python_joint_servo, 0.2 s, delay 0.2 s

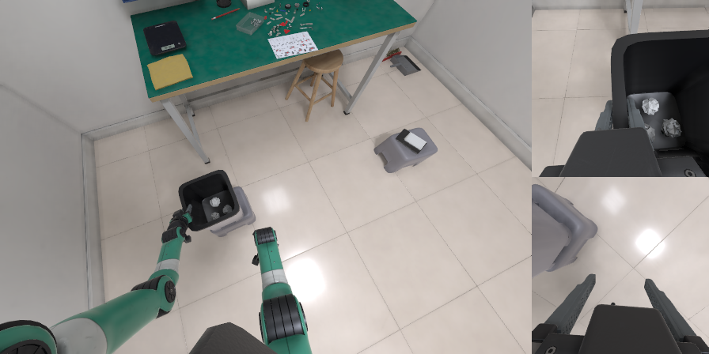R joints -42 32 23 0 -55 42, 272 43 479, 0 0 -100, 0 -100 0, 80. L joints 51 -4 55 4 -13 1, 210 452 456, 41 48 -78, 81 -59 6, 20. Torso joints 126. Base. Camera 248 28 1337, 31 18 -93, 50 -87 0
right.servo_j([-0.728, 0.562, 0.403, 0.000, -0.965, 0.728])
right.gripper.move(0.080)
left.servo_j([0.888, -0.067, 0.968, 0.068, -0.223, 0.018])
left.gripper.move(0.020)
torso.move(0.126)
base.move(0.000, 0.000, 0.000)

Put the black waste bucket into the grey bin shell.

right.servo_j([-0.726, 0.559, 0.408, -0.001, -0.967, 0.726])
left.servo_j([0.878, -0.028, 0.856, 0.105, -0.151, -0.007])
left.gripper.move(0.001)
